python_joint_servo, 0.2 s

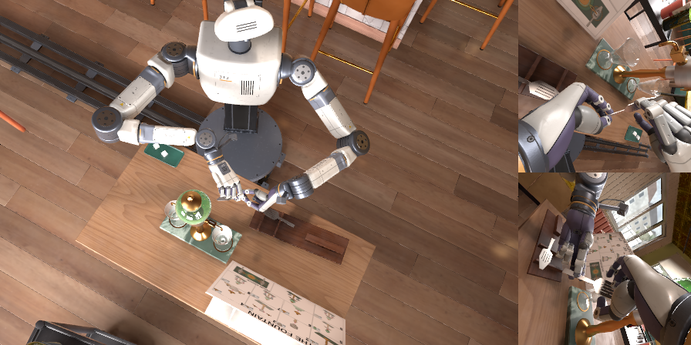R joints 94 35 -95 127 29 -63 58, 523 8 913, 52 4 -85, 59 70 40, 26, tips 16 18 107, 16 76 107, 6 43 73, -10 41 64, -22 39 58. L joints 47 43 -42 107 94 -70 91, 498 55 880, -37 -91 -22, -65 8 76, 0, tips 15 -39 124, 24 -51 125, 6 -52 125, -10 -41 57, -21 -41 52. Torso joints 545. Base. Camera 1009 76 2407, -36 2 -93, -7 100 5
right.servo_j([1.639, 0.610, -1.652, 2.220, 0.499, -1.099, 1.014])
right.gripper.move(0.026)
right.move_thumb(0.016, 0.018, 0.107)
right.move_index(0.016, 0.076, 0.107)
right.move_middle(0.006, 0.043, 0.073)
right.move_ring(-0.010, 0.041, 0.064)
right.move_little(-0.022, 0.039, 0.058)
left.servo_j([0.825, 0.758, -0.734, 1.867, 1.646, -1.218, 1.590])
left.gripper.move(0.000)
left.move_thumb(0.015, -0.039, 0.124)
left.move_index(0.024, -0.051, 0.125)
left.move_middle(0.006, -0.052, 0.125)
left.move_ring(-0.010, -0.041, 0.057)
left.move_little(-0.021, -0.041, 0.052)
torso.move(0.545)
base.move(0.000, 0.000, 0.000)

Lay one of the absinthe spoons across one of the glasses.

right.servo_j([1.644, 0.664, -1.607, 2.270, 0.542, -1.122, 1.061])
right.move_middle(0.006, 0.043, 0.074)
right.move_little(-0.021, 0.039, 0.060)
left.servo_j([0.825, 0.757, -0.734, 1.867, 1.645, -1.218, 1.591])
left.move_thumb(0.016, -0.052, 0.119)
left.move_index(0.022, -0.042, 0.122)
left.move_middle(0.006, -0.048, 0.121)
left.move_ring(-0.010, -0.042, 0.057)
